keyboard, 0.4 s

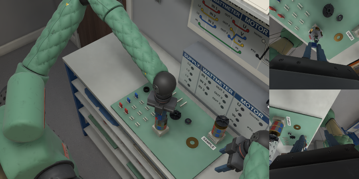R 311 1035 494, -42 89 17, -38 0 -93, 68. L 104 1074 718, -1 100 0, 93 1 -38, 18. Camera 1246, 0 78 62, 100 0 0

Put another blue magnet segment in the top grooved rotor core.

R> a1 s1 L> d1 f5 x2
